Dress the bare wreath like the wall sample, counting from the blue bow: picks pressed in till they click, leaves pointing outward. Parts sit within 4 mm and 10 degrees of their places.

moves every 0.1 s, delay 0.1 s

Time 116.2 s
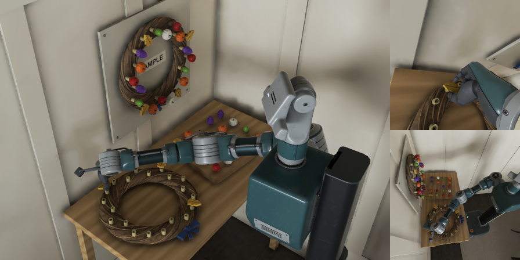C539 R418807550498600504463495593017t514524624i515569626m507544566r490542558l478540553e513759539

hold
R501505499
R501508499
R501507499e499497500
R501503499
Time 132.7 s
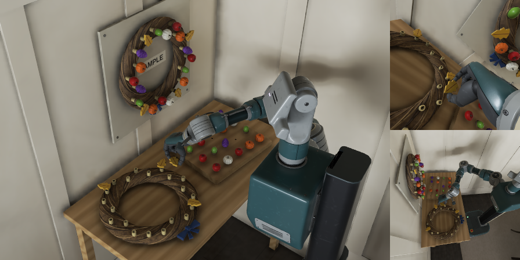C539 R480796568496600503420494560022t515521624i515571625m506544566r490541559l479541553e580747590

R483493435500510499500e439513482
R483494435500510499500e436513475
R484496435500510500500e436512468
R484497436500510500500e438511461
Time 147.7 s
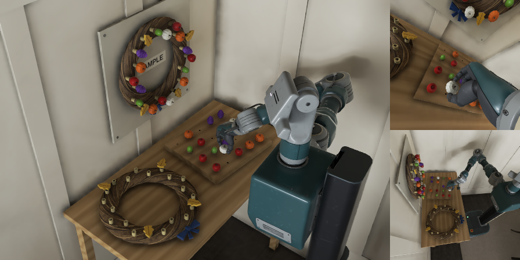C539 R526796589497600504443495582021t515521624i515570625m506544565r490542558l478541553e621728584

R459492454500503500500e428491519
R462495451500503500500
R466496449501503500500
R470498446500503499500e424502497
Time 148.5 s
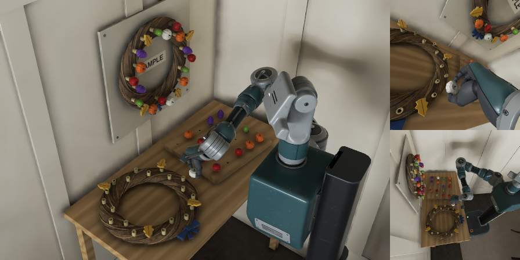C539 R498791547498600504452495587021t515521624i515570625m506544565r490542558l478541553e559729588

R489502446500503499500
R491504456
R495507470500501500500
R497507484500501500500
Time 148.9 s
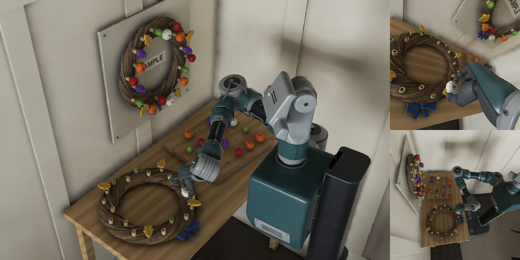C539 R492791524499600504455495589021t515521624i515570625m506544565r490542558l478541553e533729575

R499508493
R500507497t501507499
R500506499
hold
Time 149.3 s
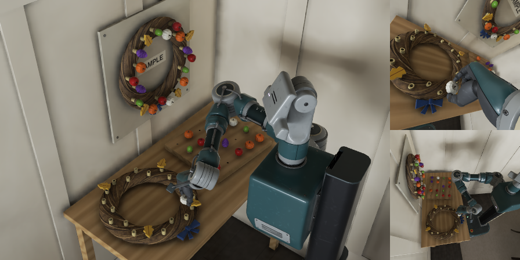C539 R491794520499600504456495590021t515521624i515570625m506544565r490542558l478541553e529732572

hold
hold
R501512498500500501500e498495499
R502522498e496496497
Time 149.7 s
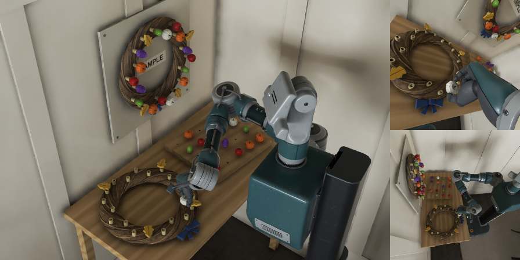C539 R491795520499600504456496590021t515521624i515570625m506544565r490542558l478541553e529732572

R502525498e496502496
R501523498499500500500e499507498
R501518498
R500513499
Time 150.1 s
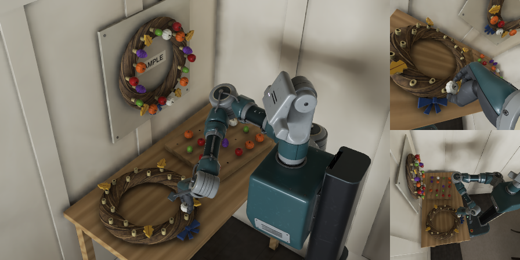C539 R492804520498600504456496589021t515521624i515570625m506544565r490542558l478541553e528734570

R500510499
R500508499
R500505499
hold
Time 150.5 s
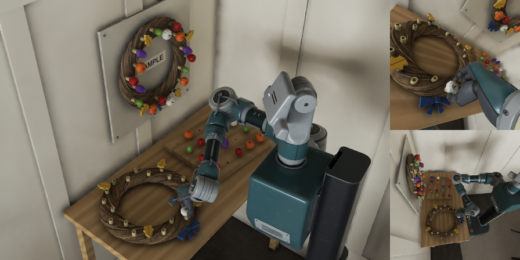C539 R492809520498600503456496589021t515521624i515570625m506544565r490542558l478541553e528737570

hold
hold
R501503499t501504499i500497499
R501505499t500499500i500499500
R500505499i500501500
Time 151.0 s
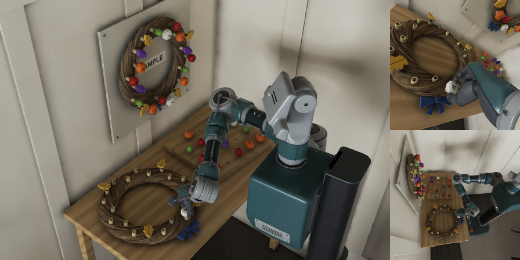C539 R492809520498600503456496589021t516521624i515570625m506544565r490542558l478541553e528737570

R500504498t499498500i500501500
R501502498t500498500i500502500
R501499498t500497500i500502500
R501492498t500494500i500508500m500500503r500500502l500499502
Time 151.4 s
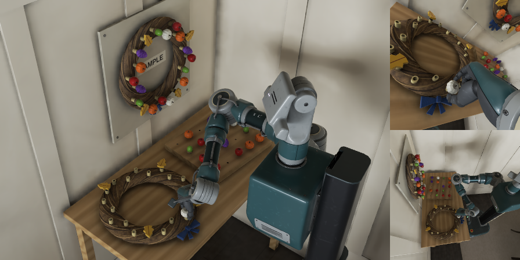C539 R492811520498600503456496589024t515519624i515573626m506544565r490542558l478541553e528738570

R502487496t500495500i500508500m500500506r500499505l500499504
R504485491t500497500i500505500m500500506r500500504e495489496
R506487487m500500505r500500503l500500503e492490493
R507492485501500500500m500500503r500500502e489490491
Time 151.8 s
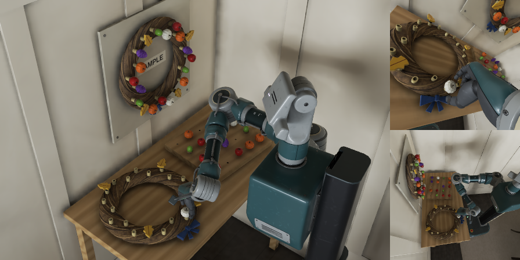C539 R493806518498600503456496590033t515514624i515580626m506544571r490541562l478540556e527736569

R507499485r500500502l501500502e489495490
R505505489m500500501r500500502
R503509494
R501510497r500499501l500499501
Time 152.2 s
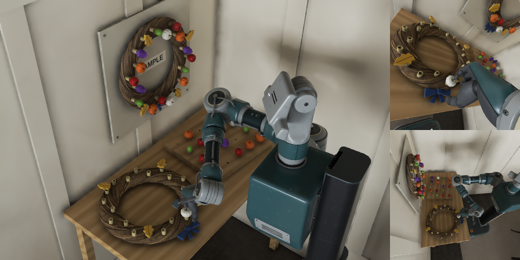C539 R495804513498600504456495589033t515514624i515580626m506544574r490541565l478540558e523735565

R501510498
R501511499r500499501
R501512499i501499500
Rl501500500
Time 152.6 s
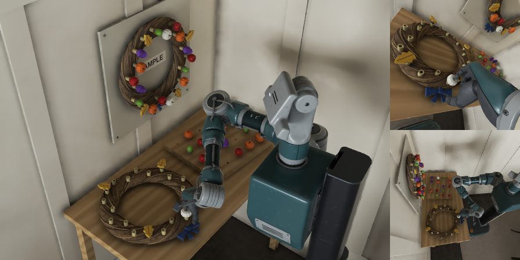C539 R495806512496600505456494589033t515514624i514581625m506544574r490540566l478539559e522736564

Ri501499501
hold
hold
R501499498
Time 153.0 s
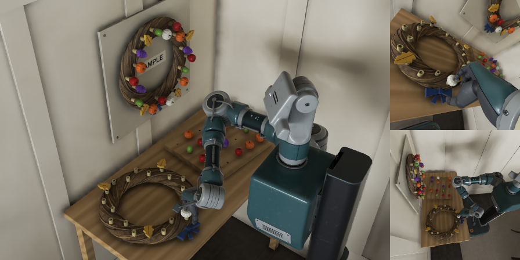C539 R495806513496600506456493589033t515514624i514580625m506544574r490540566l479539559e522736564

R500488500e504486507
R500484509i501498501e508473513
R503485519i500499500e514466518
R504489535i500500499e528469527
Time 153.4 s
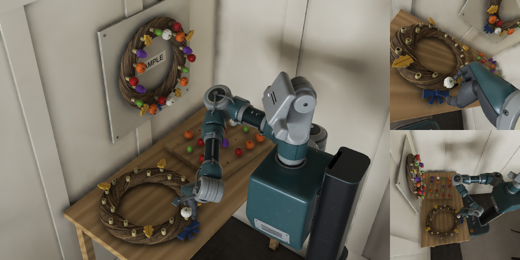C539 R495801515497600504456495589033t515514624i515579626m506544574r490540566l479539559e523732566

R505493548i500501499e543474537
R505496557499499500500e556479540
R505497560e564487538
R505499560500498500500e567491533
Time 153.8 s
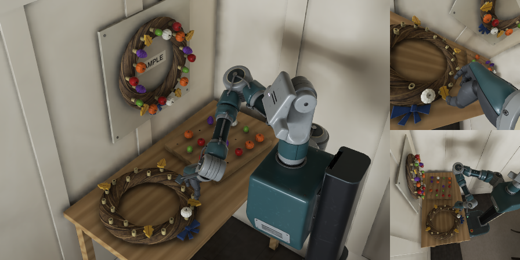C539 R497798537498600503455496589033t515514624i515580625m506544574r490540566l479539559e539721579

R506500560e565490525
R505500561500499501500e563489518
R504501561500499501500
R505502561
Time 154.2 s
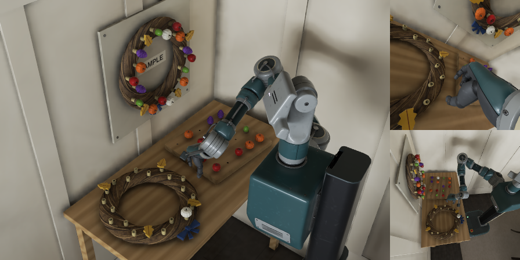C539 R500798563498600503453496588033t515514624i515580625m506544574r490540566l479539559e566718590

R505503561501499500500
R505504561501498501500e547512502
R504504562e540512500
R505505562500499501500
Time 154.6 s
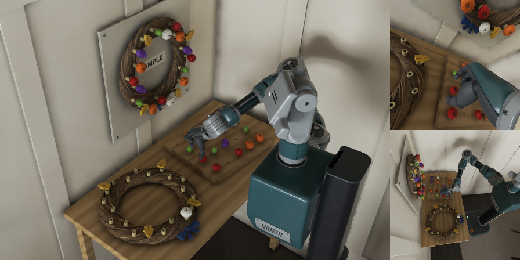C539 R502799590498600503451496587033t515514624i515580625m506544574r490540566l479539559e587720592

R502505561
R499506561500499500500
R495506560501499500500e498498500
R488505551501499501500e486497501
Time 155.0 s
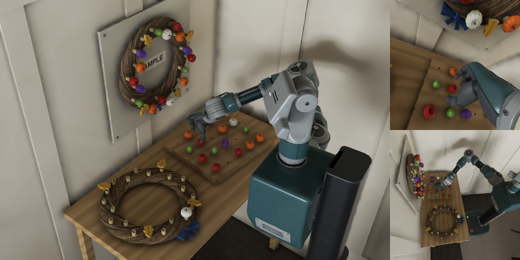C539 R503801617498600503449497586033t515514624i515580625m506544574r490540566l479539559e595723592

R482505539501499501500
R479506526
R480508516
R487508507
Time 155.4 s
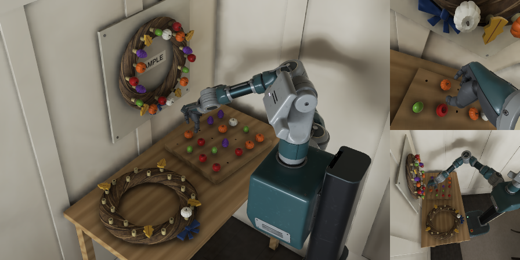C539 R496803633498600503448496585033t515514624i515580625m506544574r490540566l479539559e587723592

R495508502
R499505499
R500503498
R500502498
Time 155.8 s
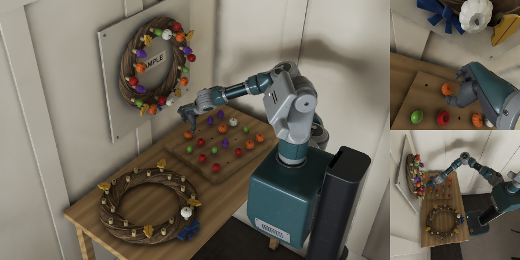C539 R493806634497600503448496586033t515514624i515580625m506544574r490540566l479539559e582724592

hold
hold
hold
R500509500
R500517501
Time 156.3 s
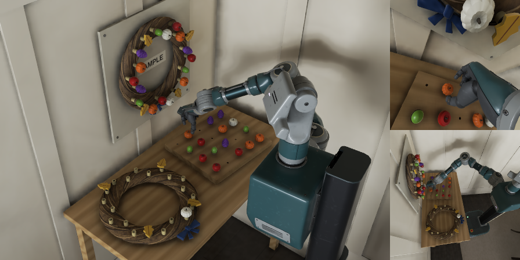C539 R493806634497600504448495585033t515514624i515580625m506544574r490540566l479539559e582725592

R501520501500499499500
R500516500
R500511499
R500507499
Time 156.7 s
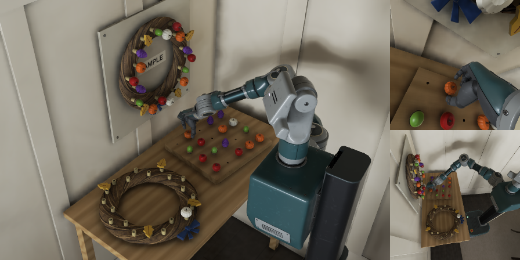C539 R493813635498600503447496585033t515514624i515580625m506544574r490540566l479539559e579728592

R501504499
hold
hold
hold
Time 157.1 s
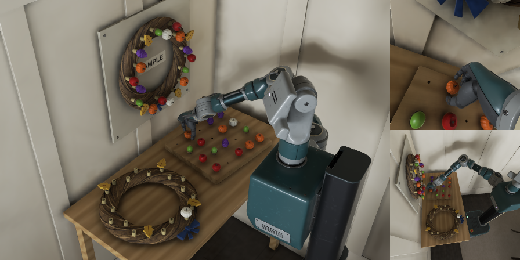C539 R493815635498600503447496585033t515514624i515580625m506544574r490540566l479539559e579729592

Rt500506500i500495500
Rt500511500i500489500
Rt500503500i500497500r500500499
Rt500506499i500495500m500500497r500500497l500500498
Rt500500499i500499500m500500501r500501500l500500501
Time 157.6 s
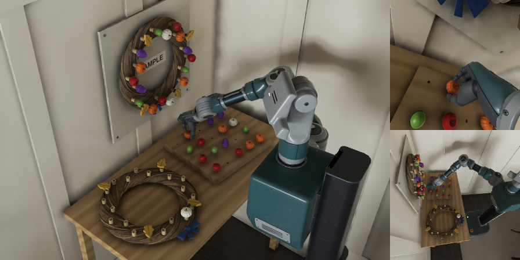C539 R493815635498600503447496585023t515520625i515574625m506544574r490540566l479539559e579729592

Rt500505499i500494499m500500499r500500499l500500499
Rt500505499i500494499m500500497r500501498l500501498
Rm500500497r500500497l501500497
Rm500500497r500500497l501501497
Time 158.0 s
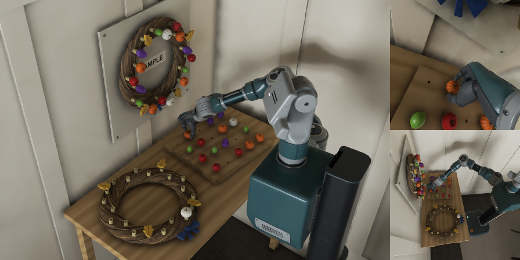C539 R493815635498600503447496585021t515521624i515571625m507544571r490541564l478540557e579729592

Rm500500497r500500497
Rt500506500m500500497l500500498
Rm500500497r500501497l500500498
hold
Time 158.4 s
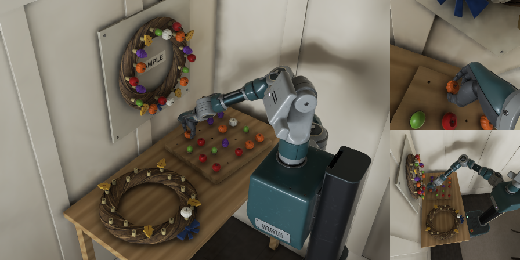C539 R493815635498600503447496585021t515522624i515572625m507544567r490540560l479540555e579729592

R500496499e499493500
R500489499
R500479497
R500471495
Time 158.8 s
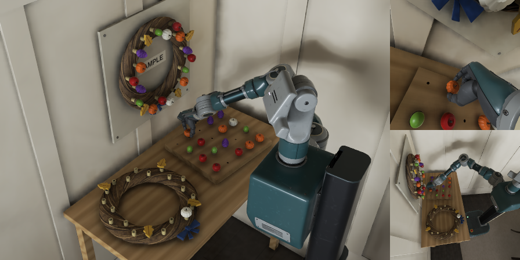C539 R493812635498600503447496585020t515522624i515572625m507544566r490541559l479540553e579727592

R500467484
R501470468
R503476453e515486499
R504483443
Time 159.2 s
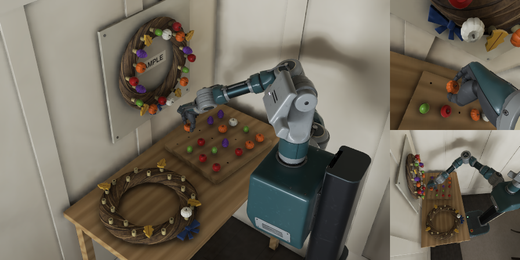C539 R493799626498600504448496585020t515522624i515572625m507544566r490541559l479540553e585722592

R504488438
R503491437
R503494437
R504495436e488494500
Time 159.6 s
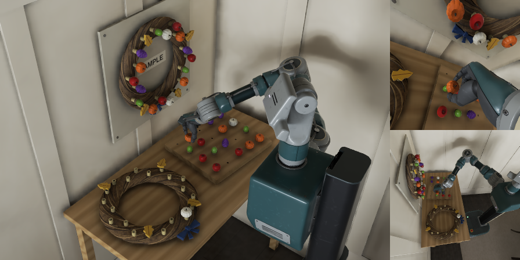C539 R495794601497600504448495585020t515522624i515572625m507544566r490541559l479540553e588719592

R504495436e481493499
R504496436500500499500e476494499
R504498436e469499497
R504498436e463499495
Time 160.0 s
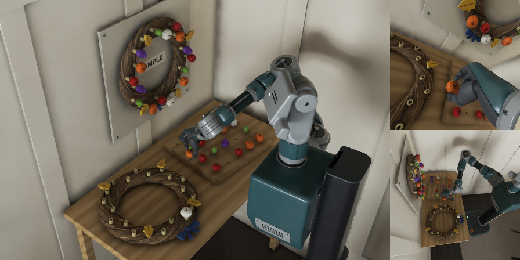C539 R496792575497600504448495585020t515522624i515572625m507544566r490541559l479540553e580718592

R504499439e461498494
R503501445e459500491
R503503456e464501490
R502506469
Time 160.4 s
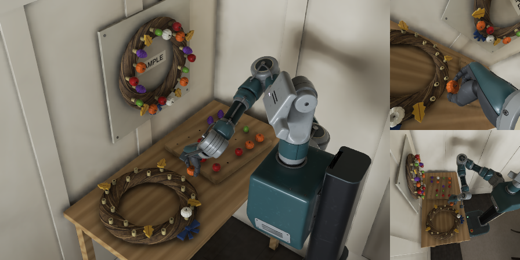C539 R497792550497600504448495585020t515522624i515572625m507544566r490541559l479540553e563718589

R501507483
R501508492
R501507498
R500505499
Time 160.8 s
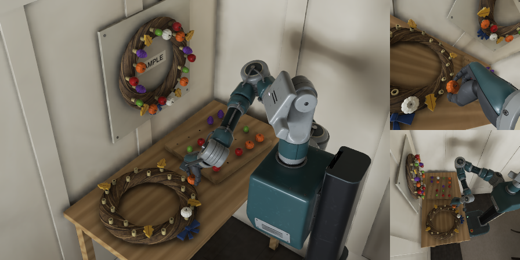C539 R497795544497600504448496585020t515522624i515572625m507544566r490541559l479540553e555720587

R500503499
hold
hold
R501511499
R501520499
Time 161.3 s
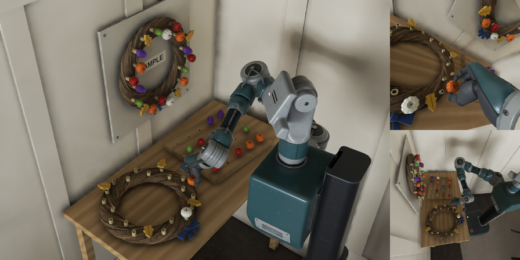C539 R497795544498600503448496585020t515522624i515572625m507544566r490541559l479540553e554721587

R501523500501500499500
R500520499e495508499
R500517499t499506499i501494500m500501499r500501499l500501499e496504499
R501513499
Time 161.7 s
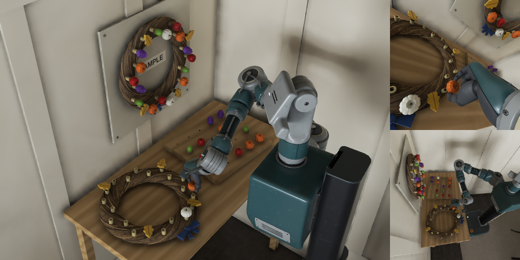C539 R497804545499600504448496585020t515522624i515572625m507544566r490541559l479540553e552726586

R501509499
R501507499
R500505499
hold
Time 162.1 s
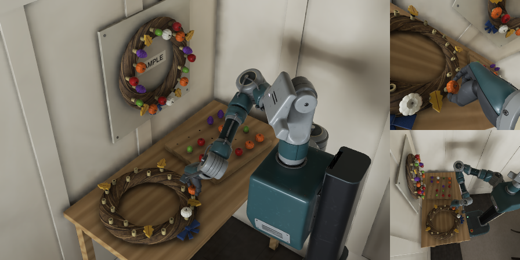C539 R498808545498600504448496585021t514522624i515572626m507545565r490542558l478541553e552728586

hold
hold
R500503498t500503499i500497499
R500505498t500499500i500499500
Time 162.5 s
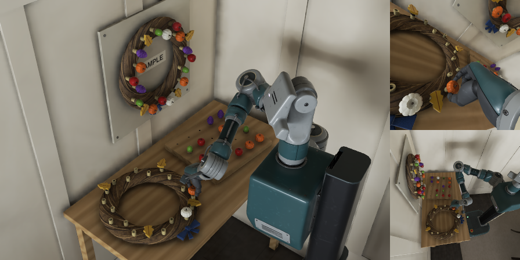C539 R498809545498600504448496585021t514522624i515572626m507545565r490542558l478541553e552729586

R501505499i500501500
R501503499t500498500i500502500
Rt500498500i500502500
R500499498t500497500i500503500
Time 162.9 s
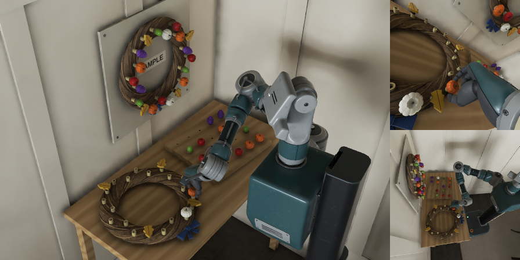C539 R498810545498600504448496585024t514520624i515574626m507545565r490542558l478541553e551730585

R500493497t500493500i500507500m500499503r500500502l500499502
R502486496t501494500i500506500m500499505l500499504
R505484492t501496500i500503500m500500506r500497504
R507487487m500500506r500497504l500500503
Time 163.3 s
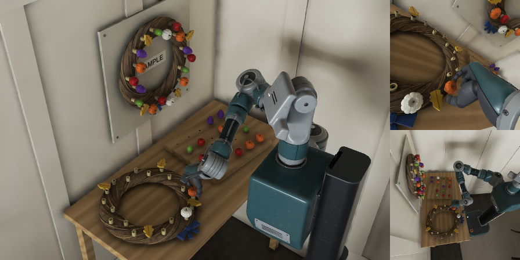C539 R498806544498600504448496585032t514514624i515580626m507544569r490542560l478540555e552728586

R508493485r500498504
R508499485l500500502e492499496
R506505490e493500496
R503509494r500501502l501499502
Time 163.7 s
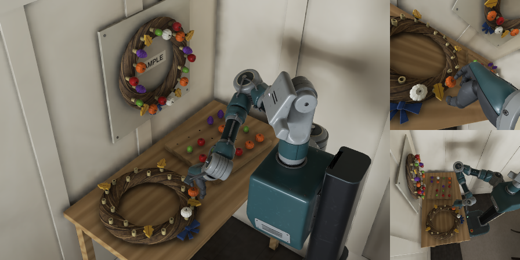C539 R501804538498600504448496585033t515513624i515580626m507544574r490539564l478540558e549728585

R501510497
R501509498
R501511499
R502511499
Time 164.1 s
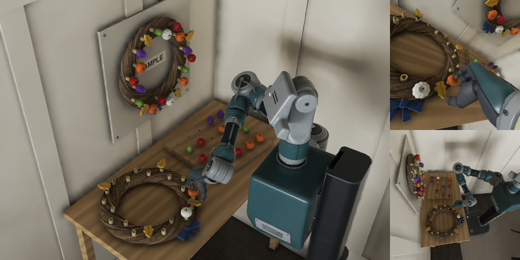C539 R501805537497600505448494585033t515513624i515580625m507544574r490540566l479539559e547729584

R502511499
hold
hold
hold
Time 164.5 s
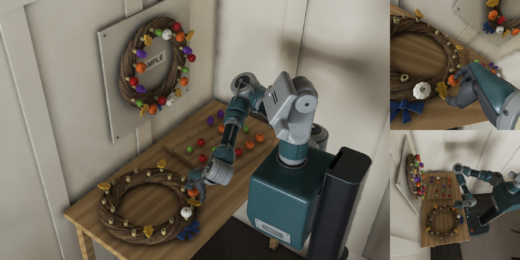C539 R501806537497600506448493585033t515513624i515580625m507544574r490540566l479539559e547730583

R502498499t501505500i500495500
R500488501
R499483510t500505500
R498483521t500501500i500499500
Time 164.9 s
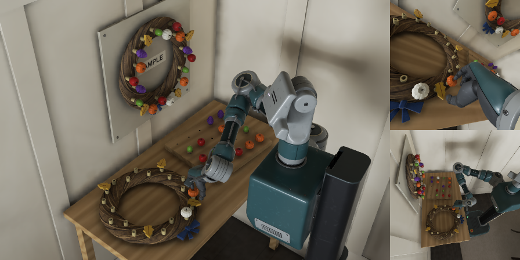C539 R501803538498600504448495585027t515517624i515576625m507544574r490540566l479539559e548729584

R496489536t501511498i501490498m500500499r500500499l500500499e539478516
R494492550t500501500i500498500m500500501r500500501l500500501e547478515
R494495558t500508499i500492499m499500500r500500499l500500499e553486514
R494497561500500501500t499497501i499503501m500500501r500500501l500500501e551490510
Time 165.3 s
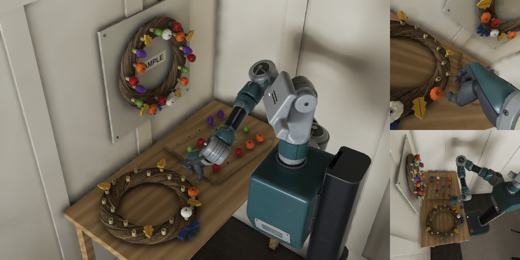C539 R499798556499600504448496585019t516523624i516571625m507544574r490540566l479539560e562722589

R494500562e544494506
R494500562500500501500e537496503
R494502562t500498500i500502500e531499502
R494503562e523498501
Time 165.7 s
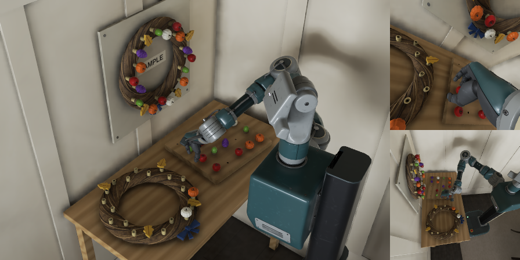C539 R497798583499600504448496585022t515521624i515573625m507544574r490540566l479539560e580719592

R494505558
R495507550
R497510535
R499512520
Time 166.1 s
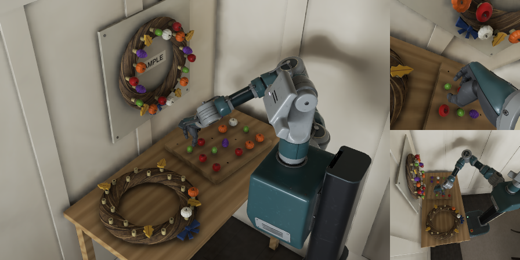C539 R495800606499600504448496585023t515521624i515573625m507544574r490540566l479539560e586720592

R499511508
R500510501
R500507498
hold
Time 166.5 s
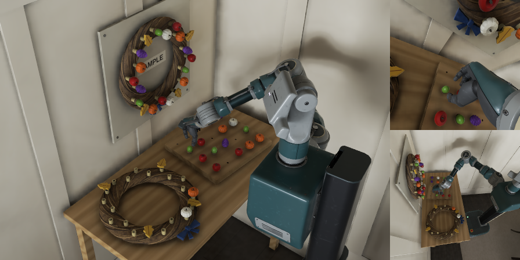C539 R495804610499600504447496585023t515521624i515573625m507544574r490540566l479539560e585722592

hold
R500501498
hold
hold
R500510499
